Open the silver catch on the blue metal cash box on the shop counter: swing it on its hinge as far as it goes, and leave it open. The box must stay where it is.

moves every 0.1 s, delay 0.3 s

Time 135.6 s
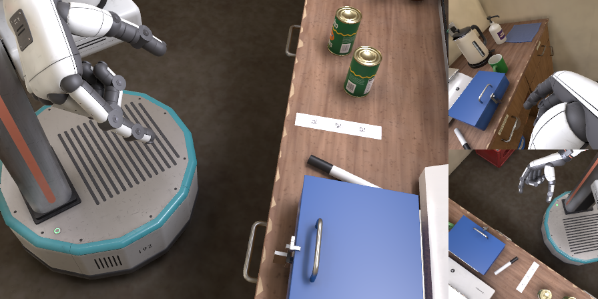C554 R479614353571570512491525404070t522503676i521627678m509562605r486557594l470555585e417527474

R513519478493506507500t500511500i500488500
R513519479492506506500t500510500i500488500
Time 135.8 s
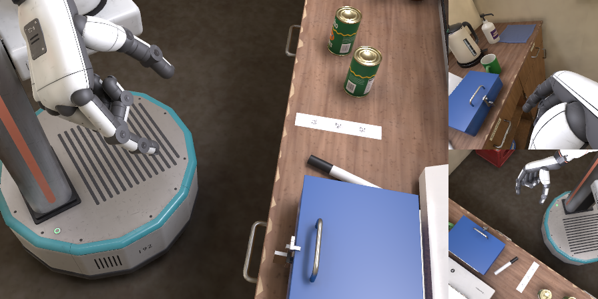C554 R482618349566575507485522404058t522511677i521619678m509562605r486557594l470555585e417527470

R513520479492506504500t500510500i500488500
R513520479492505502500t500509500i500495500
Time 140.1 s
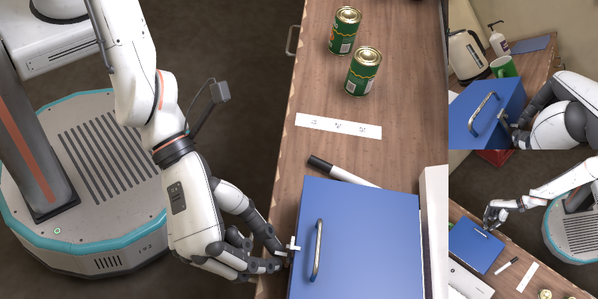C554 R522657317577562484480500402000t522556675i524577677m509562600r486557589l470556580e443546422

Rm500500496r500501496l500501497
Rm500500496r500501496l500501497
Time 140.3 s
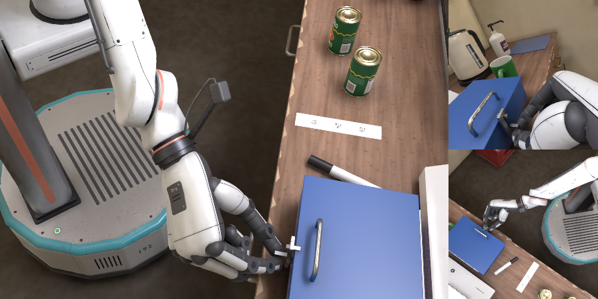C554 R522658317577562484480500402000t522556675i524577677m509562597r486557587l470557579e443546422

Rm500500496r499501496l500501497
R500497501
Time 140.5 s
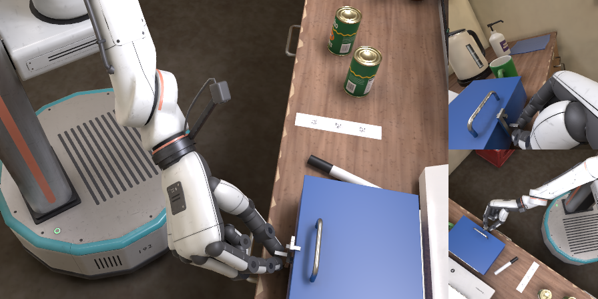C554 R522658317577562484480500402000t523556675i525577677m509562595r486558585l470558577e443546422

Rm500501497r499502498l500501498
hold
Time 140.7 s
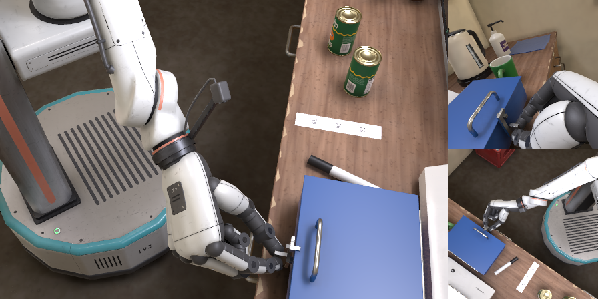C554 R522658317577562484480500402000t522556675i525577677m509562592r486558582l469558575e443546422

R500497501
hold
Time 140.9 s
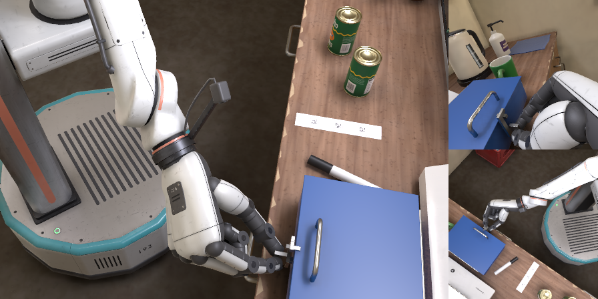C554 R522658317577562484480500402000t522556675i525577677m509563590r485560580l469559573e443546422

hold
R501497502495500501500
R501497503490499502500
R501498504485499502500
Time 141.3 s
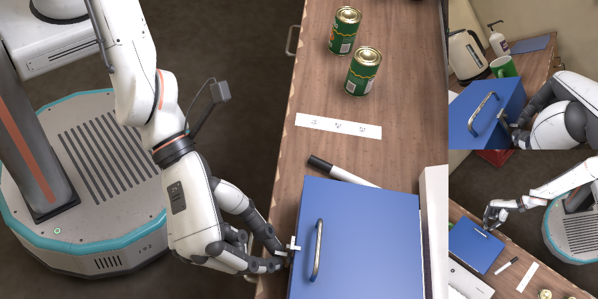C554 R522657317577562484480500402000t522556675i525577677m509563589r485560580l469560572e443546422

R500499504482500503500
R500500504481500503500
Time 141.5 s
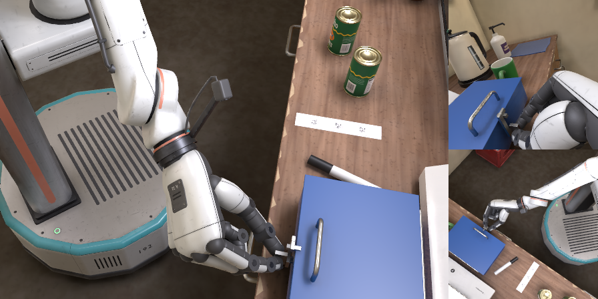C554 R522657318576562481480496402000t522556675i525577677m509563589r485560580l469560572e443546422

R501499504481500503500
R501500504481499504500
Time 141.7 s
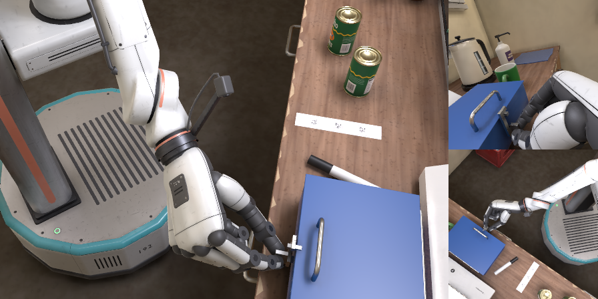C554 R522657318574561472481480404000t523556675i525578677m509563589r485560580l469560572e446547422

R501499504481498504500
R500500503482497504500
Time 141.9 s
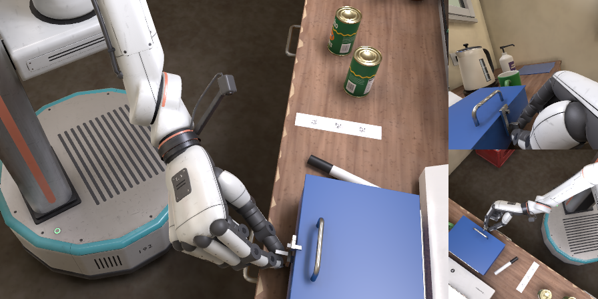C554 R522657318573559464481466408000t524556675i524578677m509563589r485560580l469560572e448549420

R501500503482496505500
R501499502481496505500
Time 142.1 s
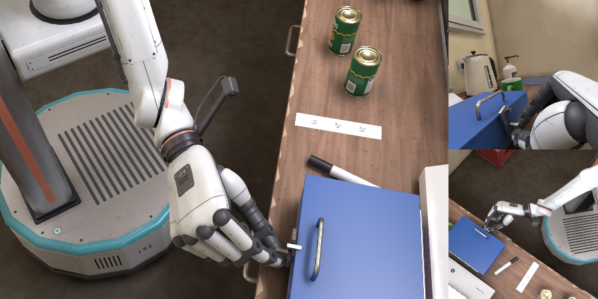C554 R522657318571556457484453413000t523556675i525578677m509563589r485560580l469560572e450552418

R501499503481496505500
R501500503482496506500
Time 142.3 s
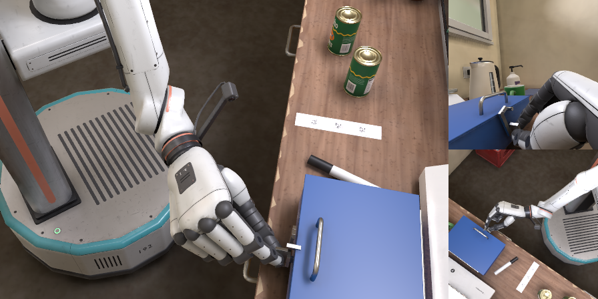C554 R522657318570553451488441420000t523556675i525578677m509563589r485560580l469560572e452555415

R501500503482497506500
R501499503482497506500
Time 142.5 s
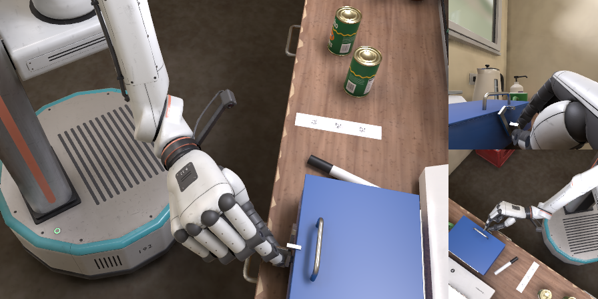C554 R522657318569550447492432427000t523556675i525577677m509563589r485560580l469560572e453557413

R501500503482497506500
R501500502482497507500
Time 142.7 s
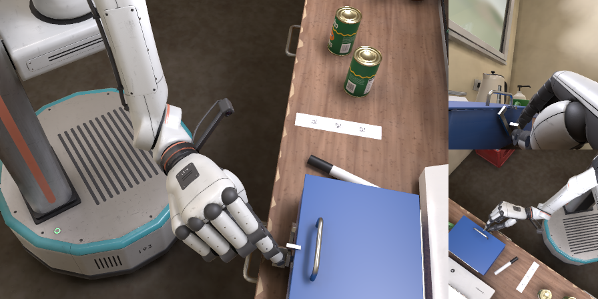C554 R522657318567545441499421439000t523556675i525577677m509563589r485560580l469560572e454563409

R500501502482497507500
R500501502481498505500
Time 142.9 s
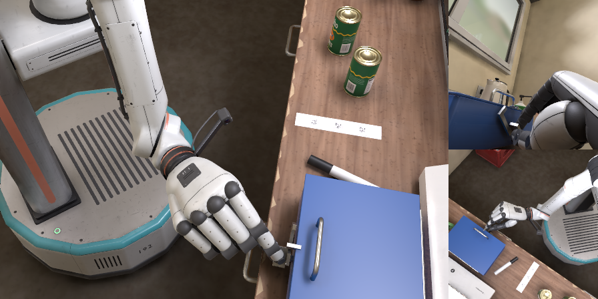C554 R522657318566540436504413450000t523556675i525577677m509563589r485560580l469560572e455567406

R501501502482499503500
R501500502486500502500
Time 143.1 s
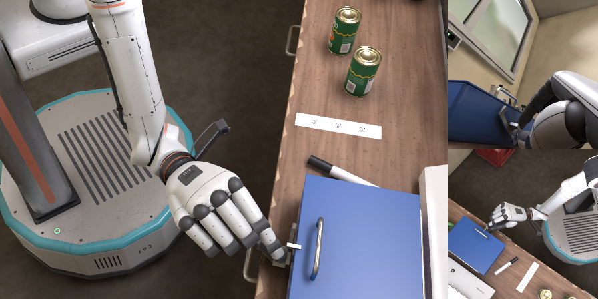C554 R522658319565535432510408462000t524555676i525577677m509563589r485560580l469560572e455571403

R501500501490500502500
R500499501494499501500
